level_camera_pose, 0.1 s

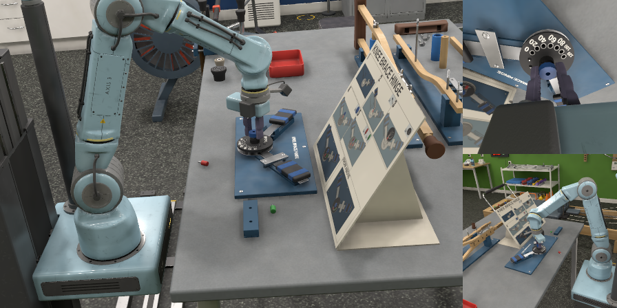R 6 667 1357, -1 100 0, -76 -1 65, 23. Base. Camera 1527, -4 47 88, 100 9 0
R501667589499600500424499565023 B500500500

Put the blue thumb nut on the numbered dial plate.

R501667588499600500453499588013
